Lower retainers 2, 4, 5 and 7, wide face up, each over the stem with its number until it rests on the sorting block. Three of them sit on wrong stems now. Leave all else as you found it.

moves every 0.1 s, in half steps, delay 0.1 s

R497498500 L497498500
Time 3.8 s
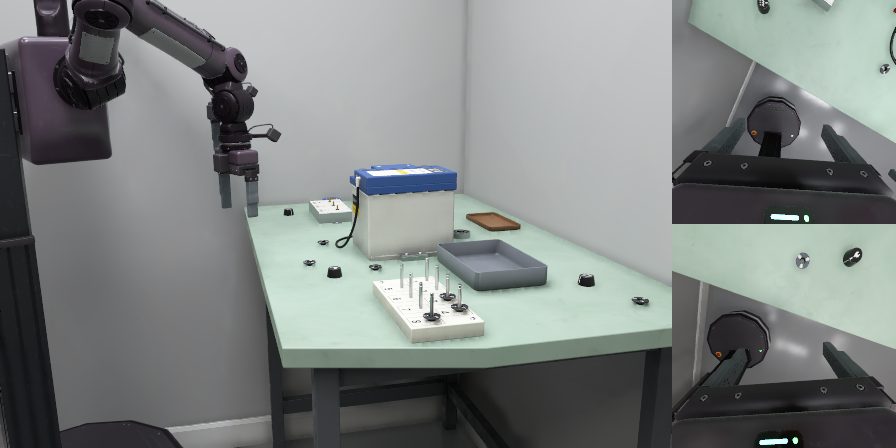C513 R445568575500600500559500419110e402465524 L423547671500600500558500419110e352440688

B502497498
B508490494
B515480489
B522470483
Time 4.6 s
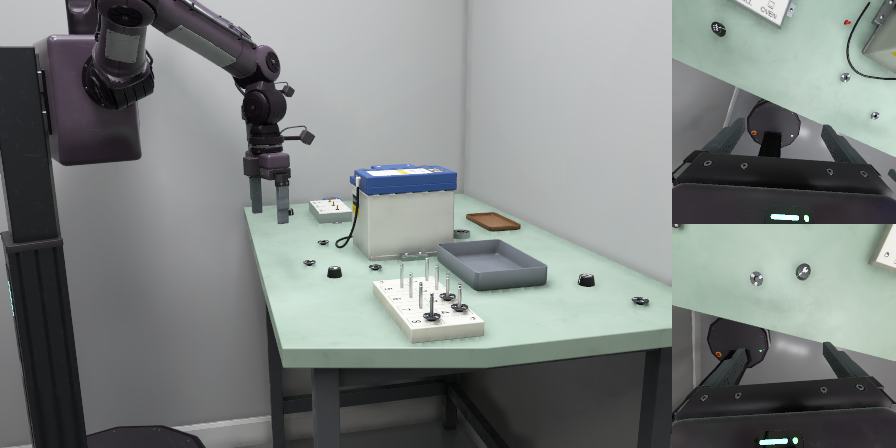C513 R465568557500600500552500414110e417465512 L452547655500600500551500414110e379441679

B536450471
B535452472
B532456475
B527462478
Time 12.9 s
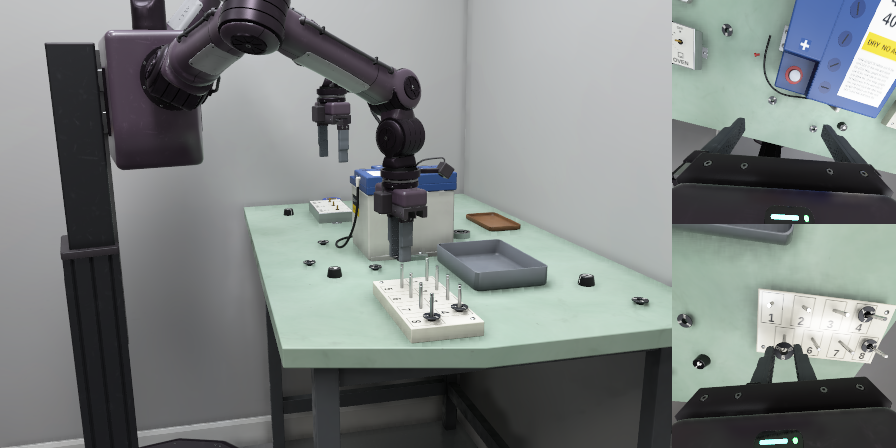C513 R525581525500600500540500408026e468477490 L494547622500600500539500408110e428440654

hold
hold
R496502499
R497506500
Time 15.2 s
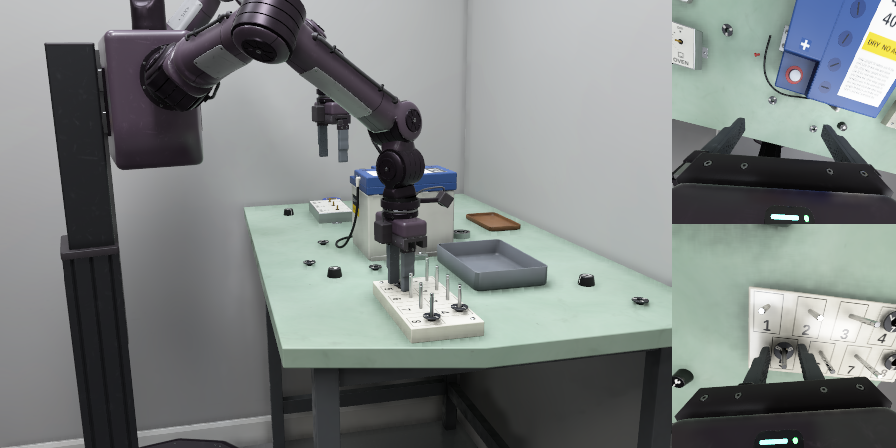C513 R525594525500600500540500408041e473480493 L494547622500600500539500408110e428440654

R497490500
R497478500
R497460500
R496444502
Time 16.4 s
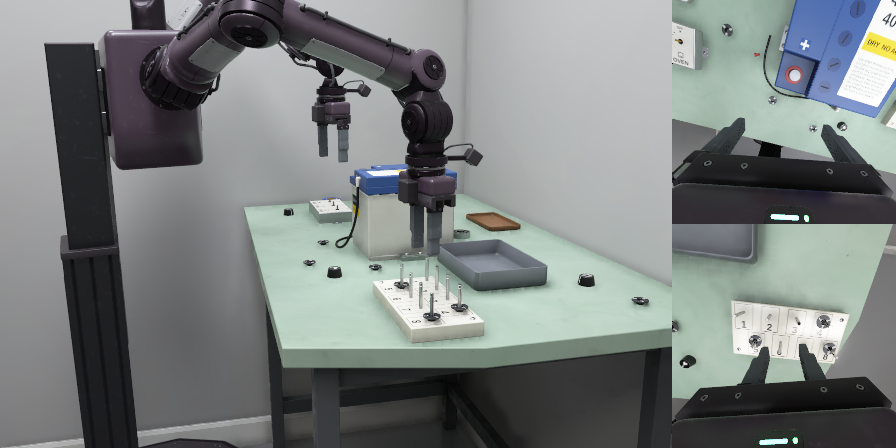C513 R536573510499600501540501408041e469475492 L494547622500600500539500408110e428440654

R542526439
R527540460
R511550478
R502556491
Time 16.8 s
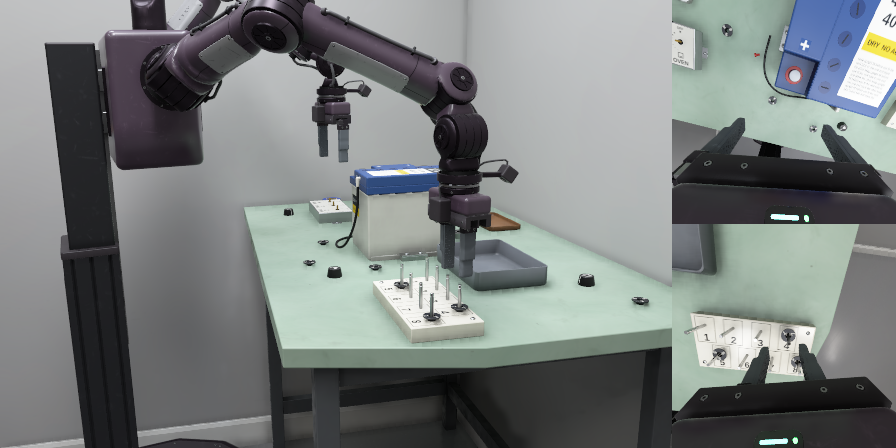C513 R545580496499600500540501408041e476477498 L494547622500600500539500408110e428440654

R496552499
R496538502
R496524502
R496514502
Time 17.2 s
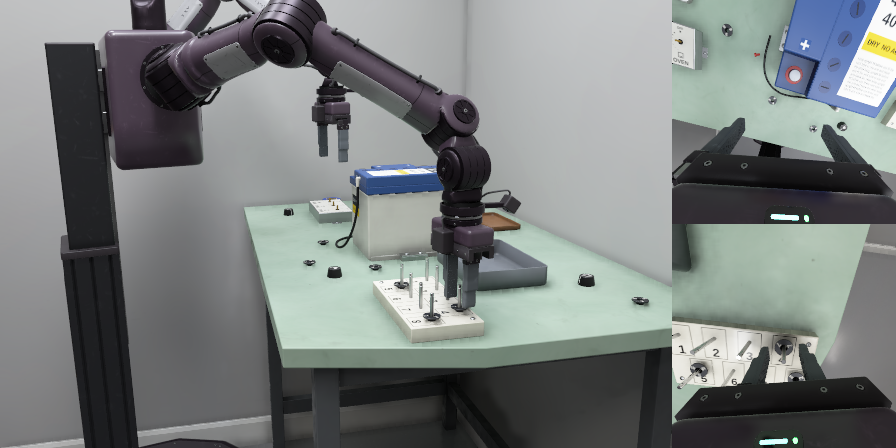C513 R546591495499600500540501408041e480482500 L494547622500600500539500408110e428440654

R496508499
R496502499
hold
R496496502500500500479
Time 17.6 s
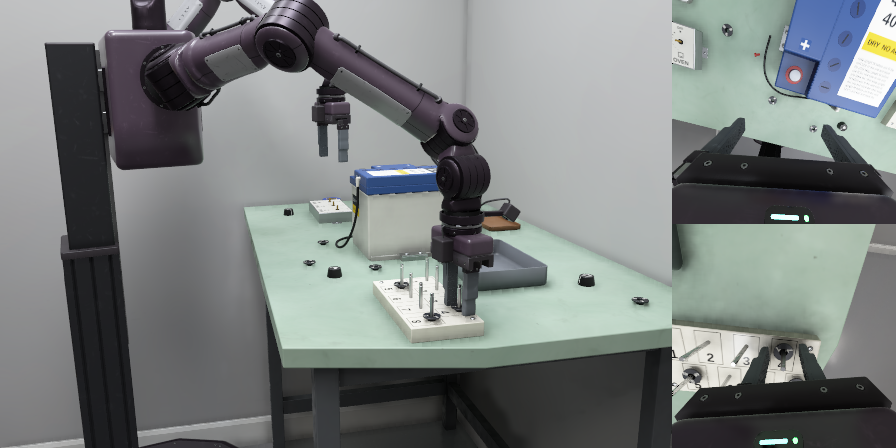C513 R546594495500600500539500408041e480483500 L494547622500600500539500408110e428440654

hold
hold
R497498500
hold
hold
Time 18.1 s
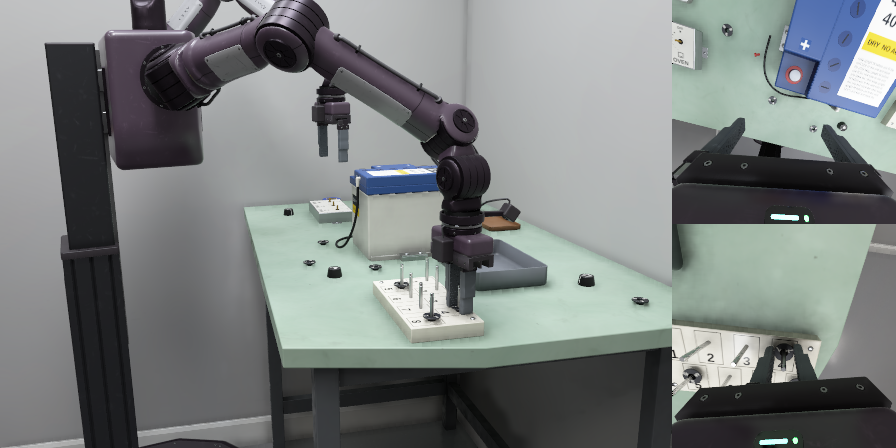C513 R546594495499600500539500408027e480483500 L494547622500600500539500408110e428440654

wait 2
R496486502498500499490
R496474502
R494460501
R494452501
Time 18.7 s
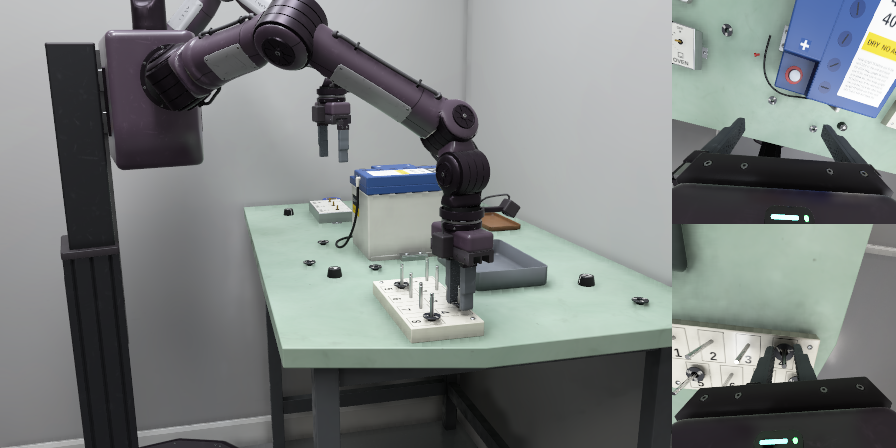C513 R546591495500600500540500408027e480482499 L494547622500600500539500408110e428440654

R496446502
R494444501
R479452505
R460464507
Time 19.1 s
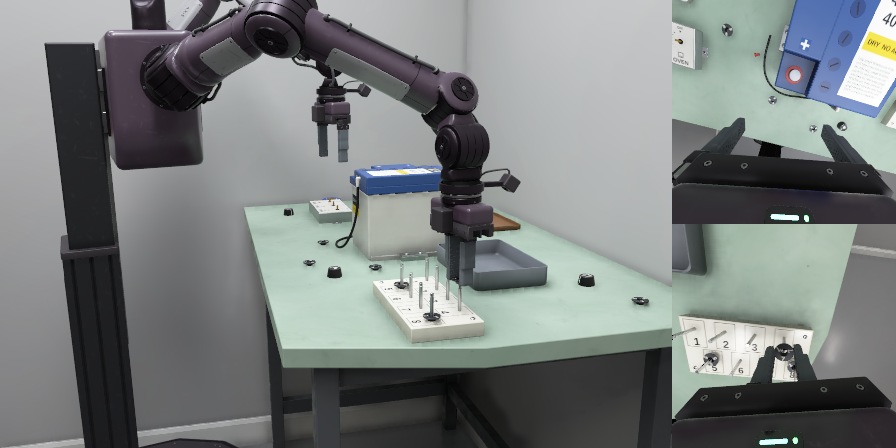C513 R546580495500600500540500408026e476477498 L494547622500600500539500408110e428440654

R442480512e457498463
R432498514e451508459
R445514514
R466520509
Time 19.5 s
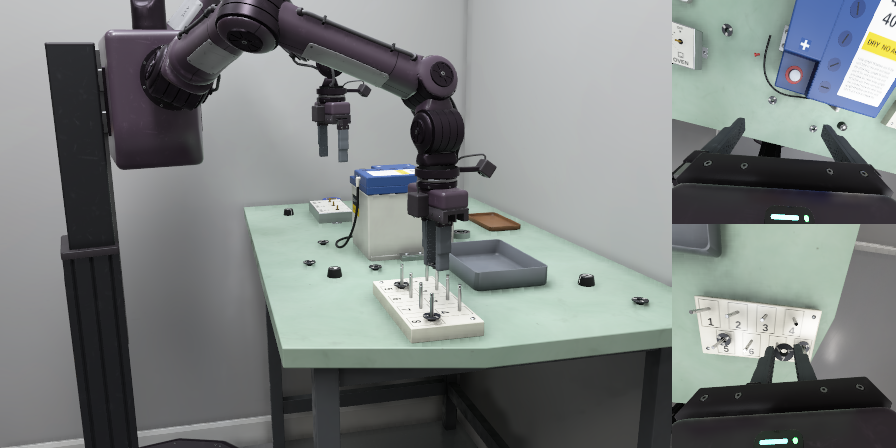C513 R535576498500600500540500408026e466477489 L494547622500600500539500408110e428440654

R482516504
R493510502
hold
R496498499
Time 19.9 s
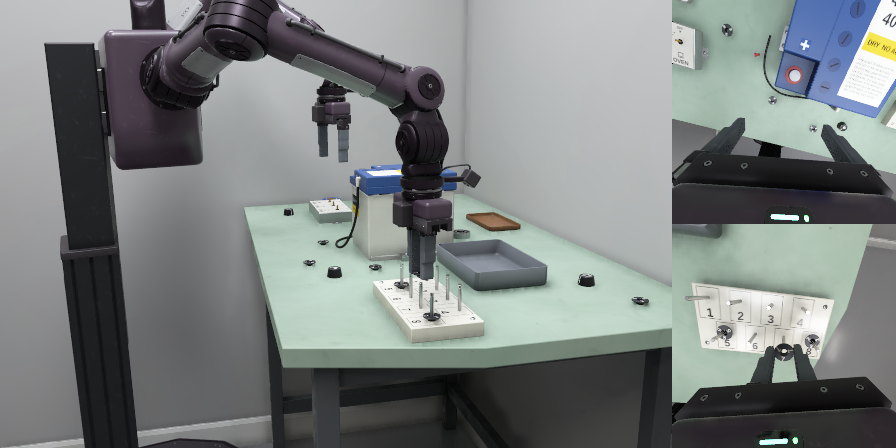C513 R531581499500600499540500408026e464480487 L494547622500600500539500408110e429440654

hold
hold
R496500502
R496506502
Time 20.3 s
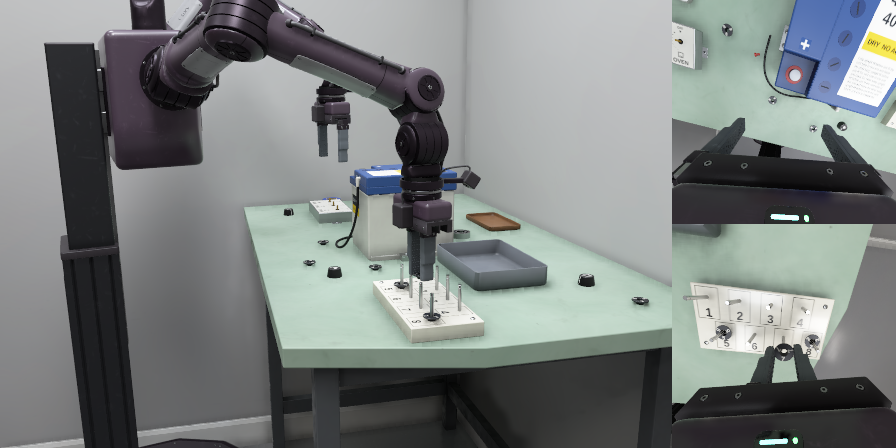C513 R531581499500600500540500408026e464480487 L494547622500600500539500408110e428440654

R494510501
R494512501
R496516499
R496520499
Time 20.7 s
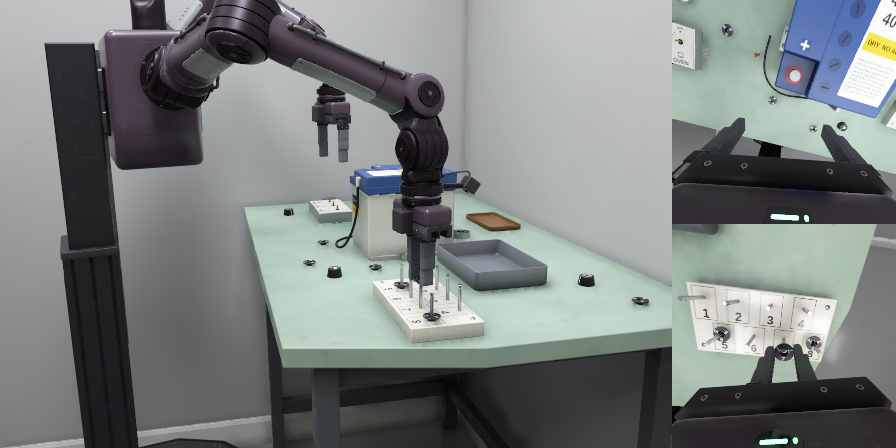C513 R531583499500600500540500408026e464481487 L494547622500600500539500408110e428440654

R494526501
R494528501501500498500
R497526500
R497522500
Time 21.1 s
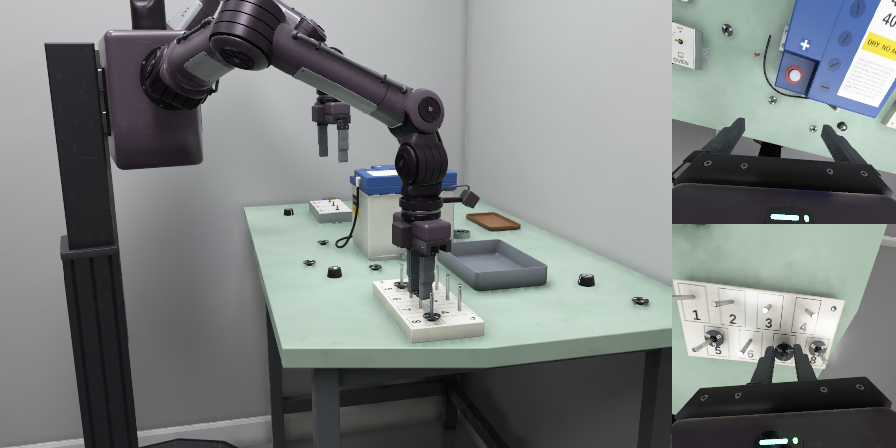C513 R530589499500600500540500408026e466483487 L494547622500600500539500408110e428440654

R496514502
R494508501
hold
hold
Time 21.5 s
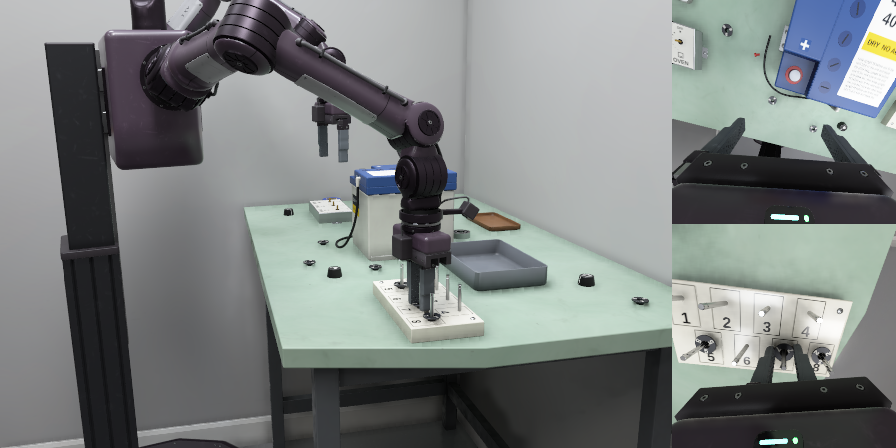C513 R530594499500600500540500408026e467484488 L494547622500600500539500408110e428440654

R497498500500500500515
hold
hold
R496498499
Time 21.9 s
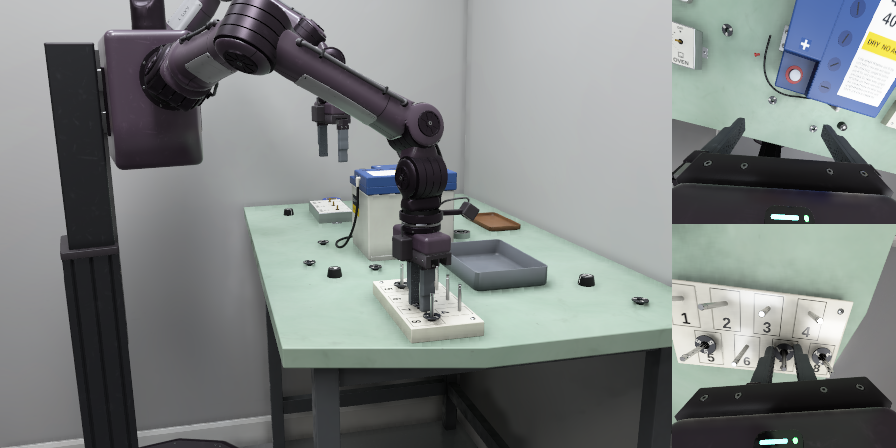C513 R531594499500600500540500408026e467484488 L494547622500600500539500408110e428440654

hold
hold
R494494501
R494484501
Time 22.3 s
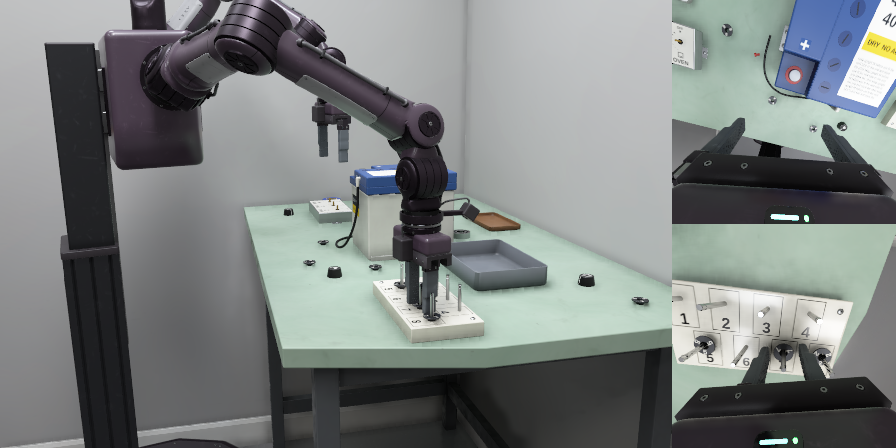C513 R531594499500600500540500408041e467484488 L494547622500600500539500408110e428440654

R496470499
R497452500
R496438499
R498436493
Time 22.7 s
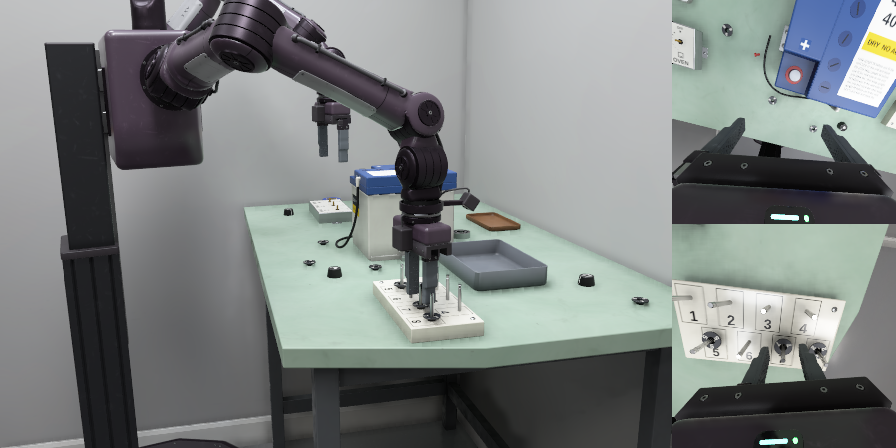C513 R531588499500600500540500408041e465483487 L494547622500600500539500408110e428440654

R499446482
R504466458
R508488442
R507516448
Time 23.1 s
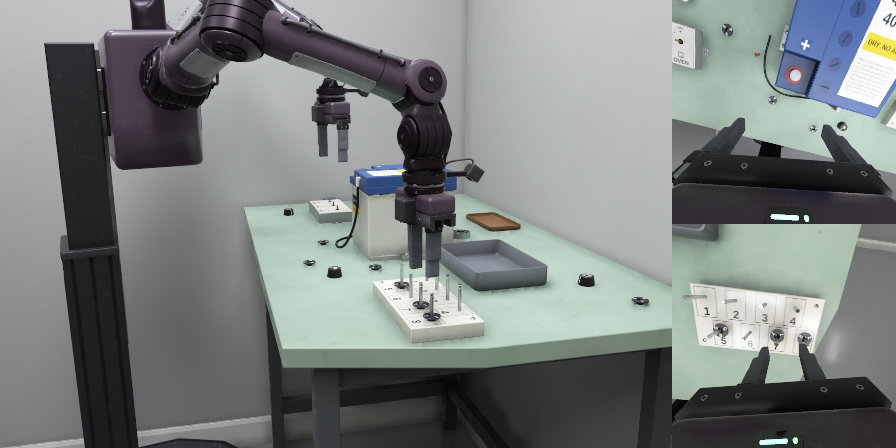C513 R532577494500600500540500408041e462480486 L494547622500600500539500408110e428440654

R503536465
R499548484
R497552498
R494544501
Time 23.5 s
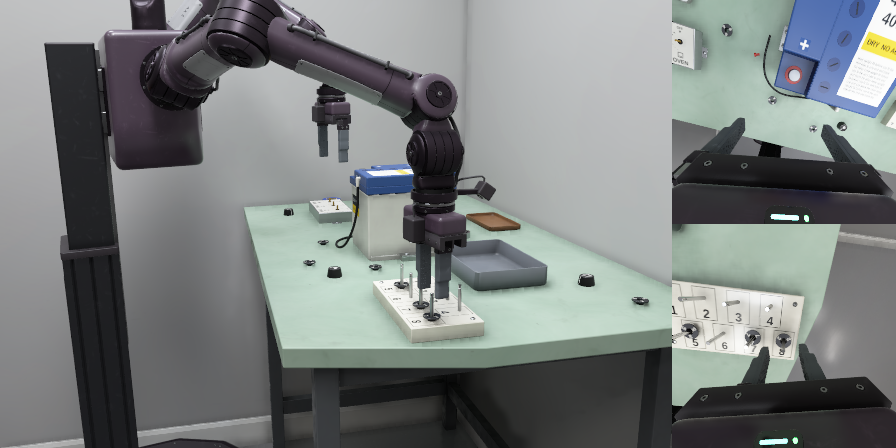C513 R534585486500600500540501408041e465482487 L494547622500600500539500408110e428440654

R494530501
R496518502
R494512501
hold
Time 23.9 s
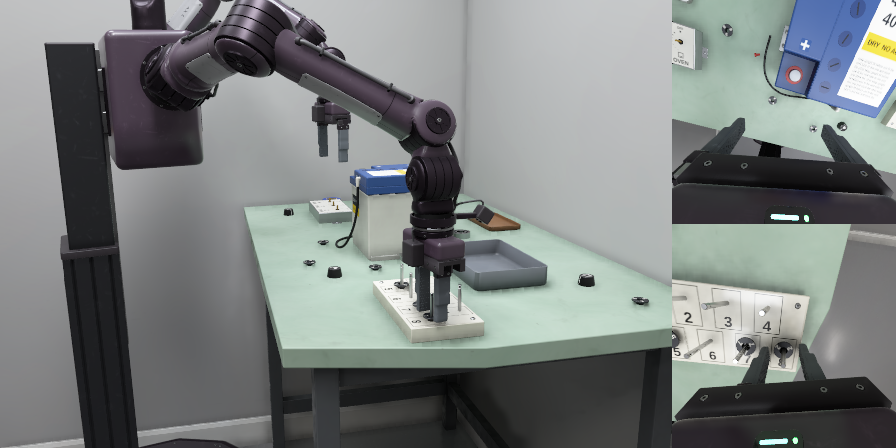C513 R533593486500600500540500408041e468485488 L494547622500600500539500408110e428440654

hold
R496496502500500500479
hold
hold
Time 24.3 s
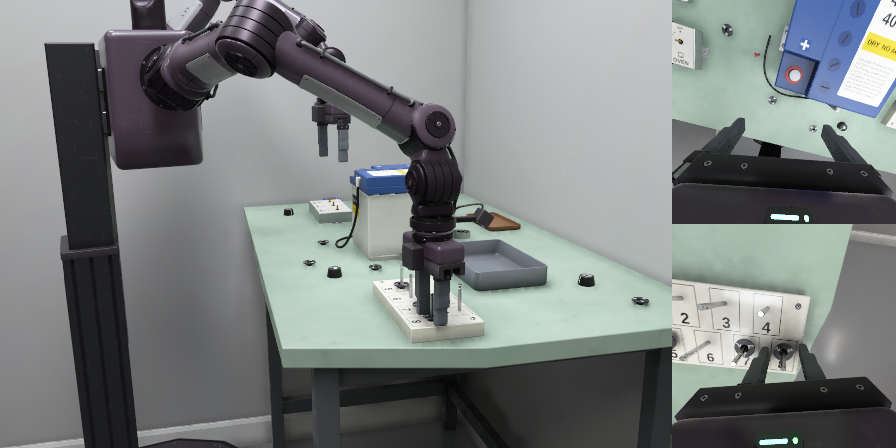C513 R533594486500600500540500408041e468485488 L494547622500600500539500408110e428440654

hold
hold
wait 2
R496496499500500500490
hold
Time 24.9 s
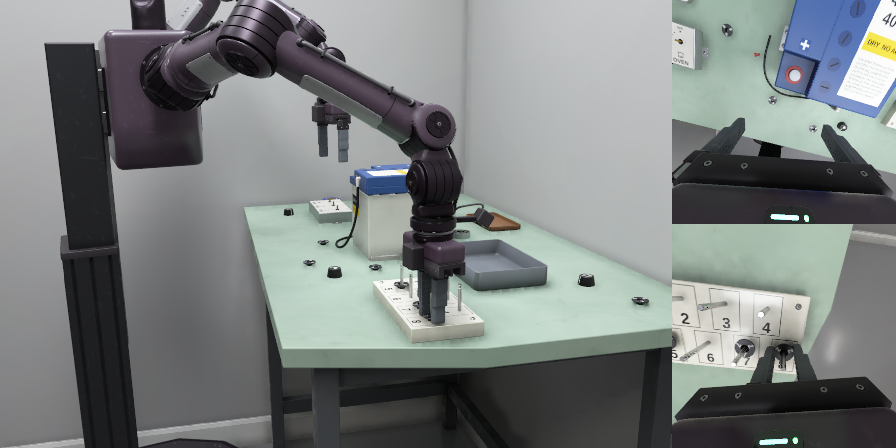C513 R533594486500600500540500408027e468485488 L494547622500600500539500408110e428440654

R496496502
hold
hold
hold
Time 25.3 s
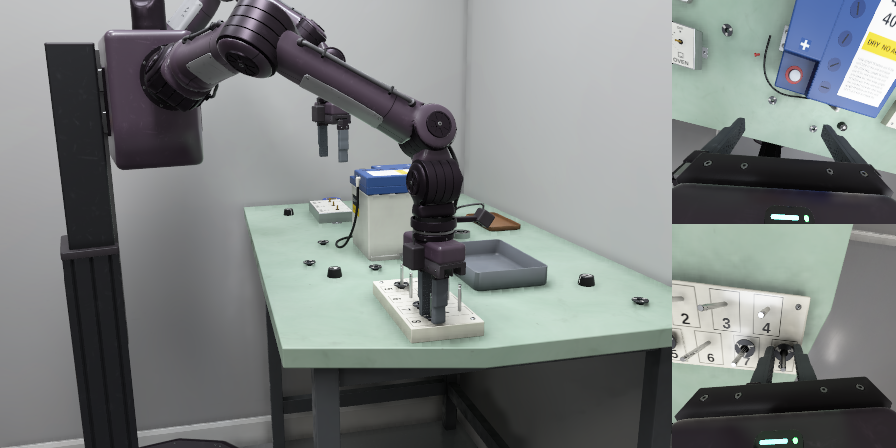C513 R533594486499600500540501408026e468485488 L494547622500600500539500408110e428440654

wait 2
R494486501
R494474501
R494462501
R494452501
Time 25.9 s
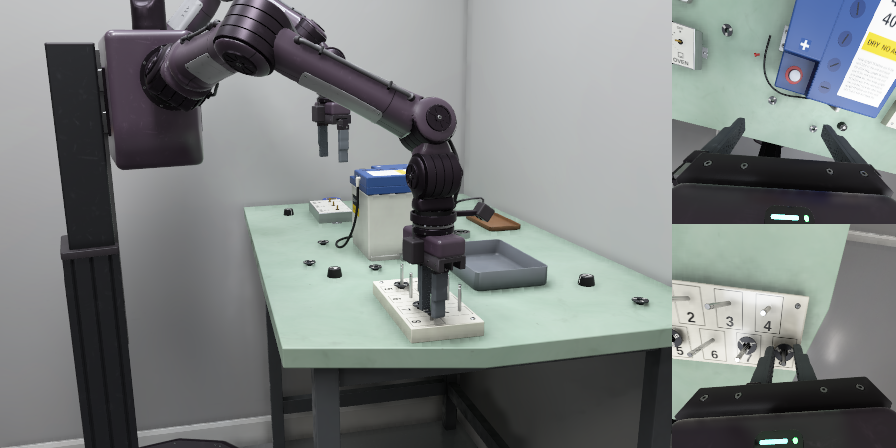C513 R533590486500600500540501408026e467485488 L494547622500600500539500408110e428440654

R494446501
R495444504
R499446522
R503450542
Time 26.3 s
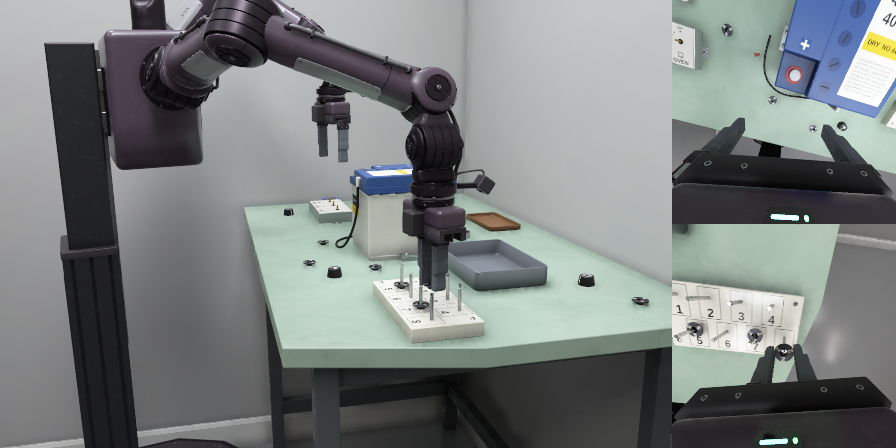C513 R534579487500600500540500408026e464482486 L494547622500600500539500408110e428440654

R507462568
R511476586
R513490594
R513500594
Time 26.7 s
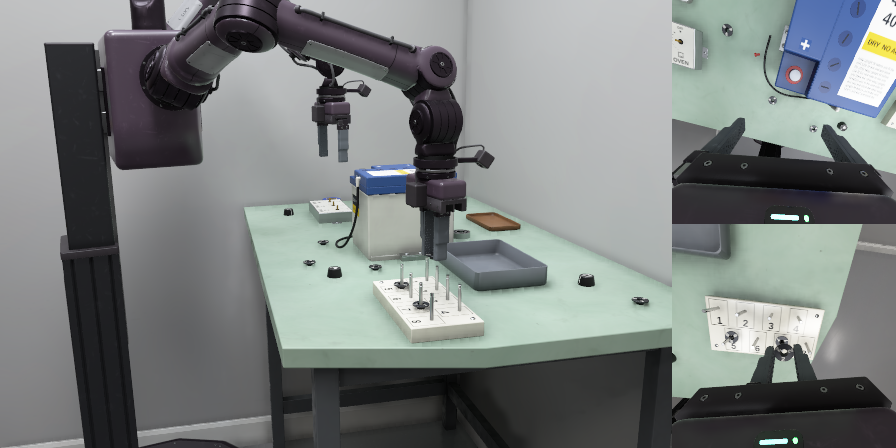C513 R537572502499600500540500408026e467477490 L494547622500600500539500408110e428440654

R511512586
R510522574
R506528549
R501528526
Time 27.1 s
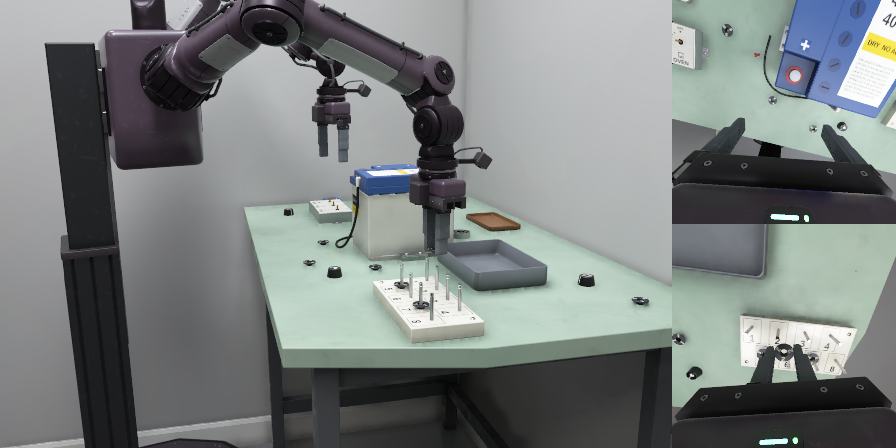C513 R540576520499600500540500408026e475474497 L494547622500600500539500408110e428440654

R498518509
R499508502
R497502500
hold
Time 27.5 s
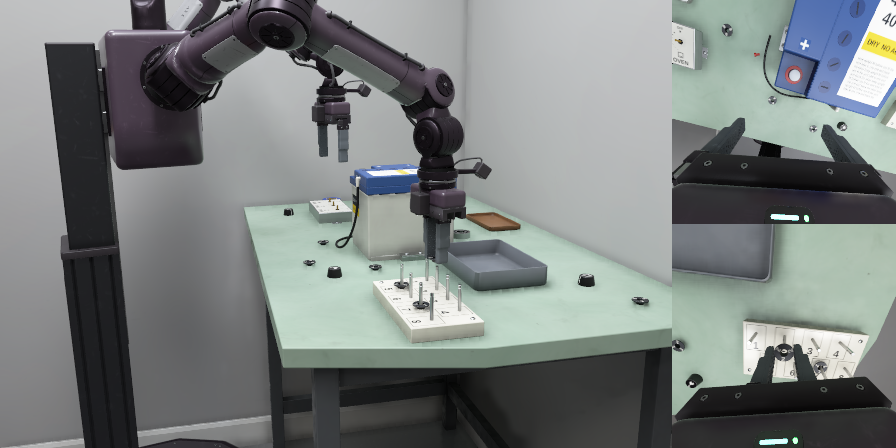C513 R540581522499600500540500408026e477475499 L494547622500600500539500408110e428440654

hold
hold
R498502499
R500506500
R499510502
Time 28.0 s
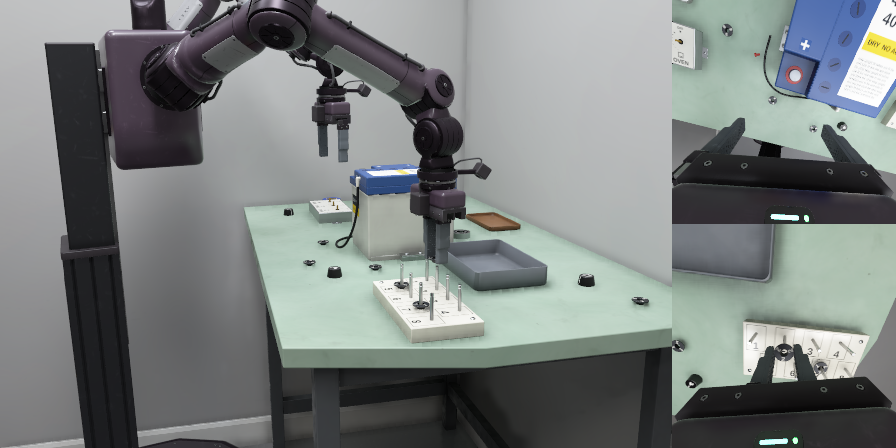C513 R540581522500600500540500408026e477475500 L494547622500600500539500408110e428440654

R497512500
R497516500
R496520502
R494526501
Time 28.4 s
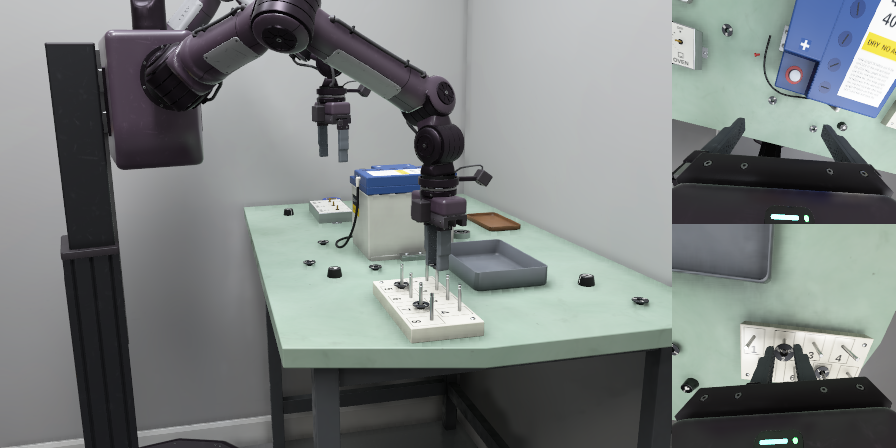C513 R541584522500600500540500408026e479477500 L494547622500600500539500408110e428440654

R497530500
R497528500
R497522500
R496516499
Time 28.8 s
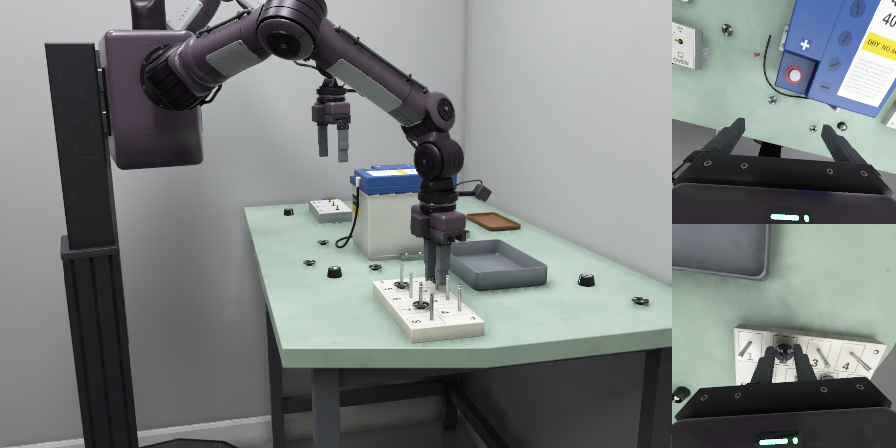C513 R540591522499600500540500408026e481479502 L494547622500600500539500408110e428440654

R497508500
hold
hold
hold
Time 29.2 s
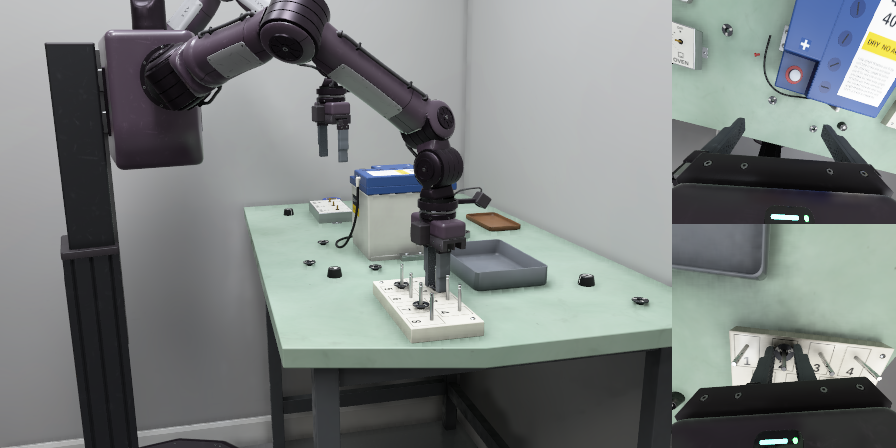C513 R540594522500600500540500408026e481480502 L494547622500600500539500408110e428440654

R496500502500500500515 L491506506500506500460
L482514511500514500460
L476526519500516500460
L472540524500516500500
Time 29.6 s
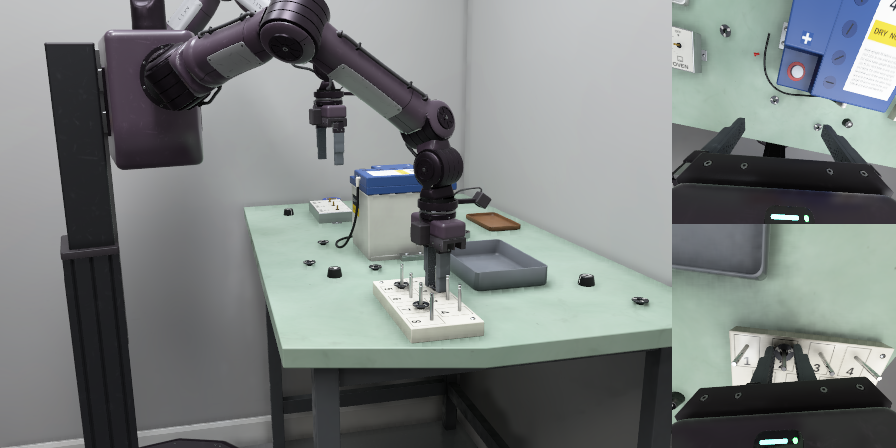C513 R540594522500600500540500408026e481480502 L492550624500600500533500406107e428440655

L472560521500516500460
R497496500 L476574519500514500460
L483584512500508500471
R497496500 L492586507
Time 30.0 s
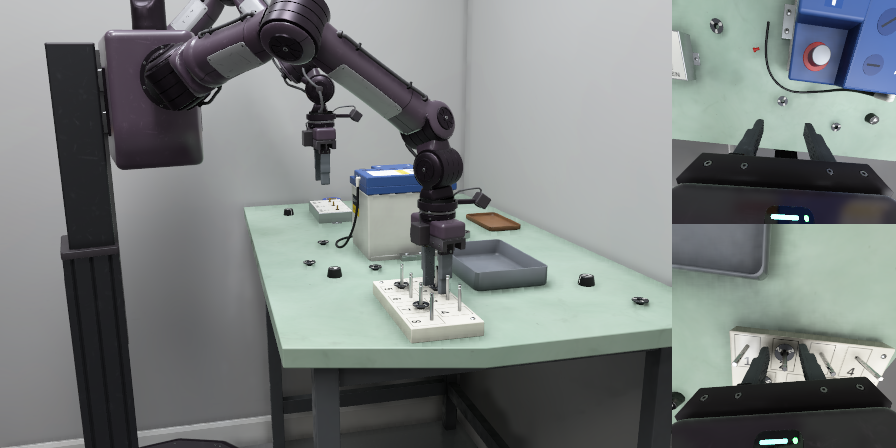C513 R540594522500600500540500408041e481480502 L487564628499600500522500403049e431443656

R497488500 L495586504e552560511
R497474500 L496582502e551564515
R497456500 L497570500e542562517
R497444500 L497556500e533552512
